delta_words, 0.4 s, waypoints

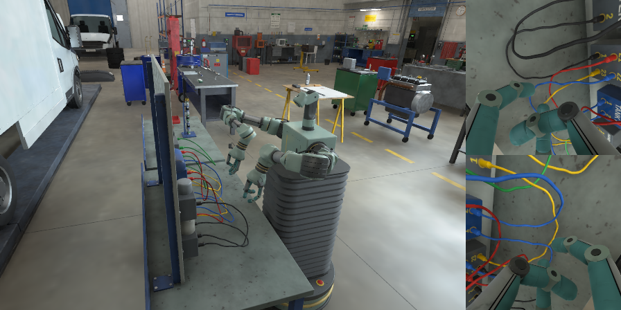R -11 754 1436, -42 90 -10, 91 42 1, 31, tips 0 28 102, 18 10 146, -18 11 147. L 72 736 1132, -42 90 -12, -74 -42 -52, 31, tips 0 -28 103, 18 -10 146, -18 -10 147. Base. Camera 973, 1 42 91, 100 -1 0

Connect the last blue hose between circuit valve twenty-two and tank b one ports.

R left 2 down 14 away 142 tipaway 2 cw 25 tipright 10 close 1t500500500i500500500m500500500 L right 66 down 20 near 51 tipaway 3 ccw 24 tipright 10 open 1t500500500i500500500m500500500 B500500500
